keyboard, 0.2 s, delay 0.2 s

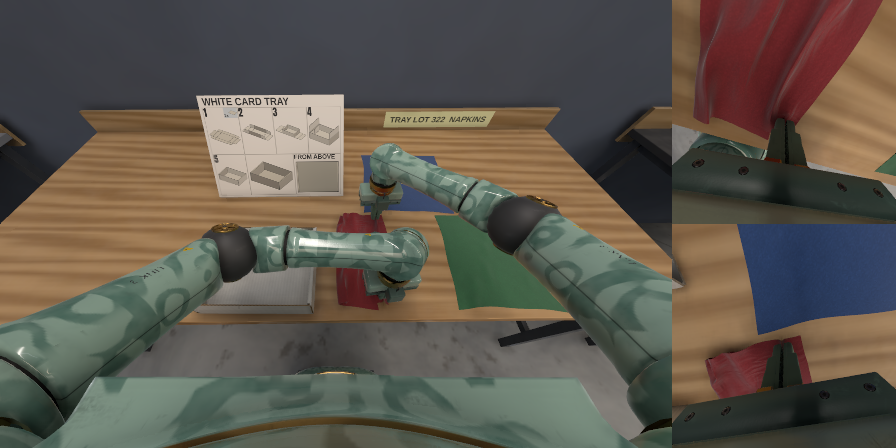R 122 551 430, 0 100 1, 100 0 7, 2. L 117 549 183, 1 100 0, 99 -1 14, 2. Base. Head 0 54. Camera 570, 0 81 58, 100 0 0

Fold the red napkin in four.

R> r25 e1 j1 L> r26 s1 e1
